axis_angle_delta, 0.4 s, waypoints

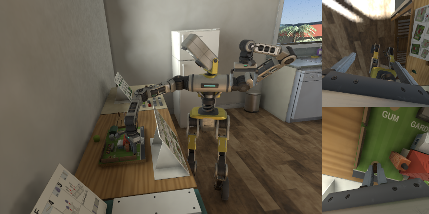R 500 -441 831, 0 0 -100, -65 -76 0, 11. L 289 181 1208, 0 0 -100, 0 -100 0, 110. Base. Camera 1429 -10 1540, -89 -23 -39, -23 97 -5

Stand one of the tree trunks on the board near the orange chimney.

right position: 0.0 0.0 0.0; gripper: 2.2
left position: 0.0 -0.1 0.0
base: 0.0 0.0 0.0
